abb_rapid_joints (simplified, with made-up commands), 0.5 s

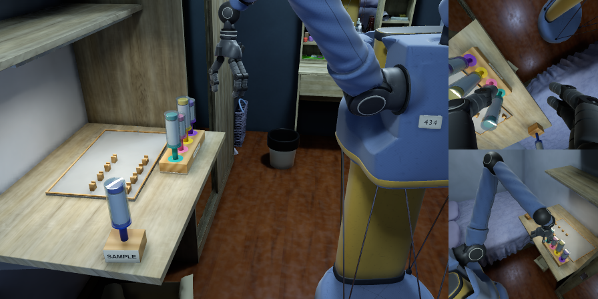R joints -24 147 -147 128 71 39 36, -121 -679 1168, 17 -6 -98, 74 67 9, 99, tips 0 -62 177, 15 60 178, -15 60 178. Torso joints 616. Base. Camera 1242 -714 1658, -88 1 -48, 3 100 -2
MoveAbsJ [-24.3,146.9,-146.9,128.4,70.8,39.3,35.6], v10, fine, tool0;
g_MoveTo 99.4;
Set_thumb [0.0,-61.8,176.8];
Set_index [15.2,60.2,178.2];
Set_middle [-15.2,60.0,177.9];
Set_torso [615.6];
Set_base [0.0,0.0,0.0];

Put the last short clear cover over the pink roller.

MoveAbsJ [-24.2,146.9,-147.1,128.4,70.7,39.5,35.5], v10, fine, tool0;
g_MoveTo 99.6;
Set_thumb [0.0,-62.1,176.7];
Set_index [15.2,60.2,178.1];
Set_middle [-15.2,60.4,177.9];
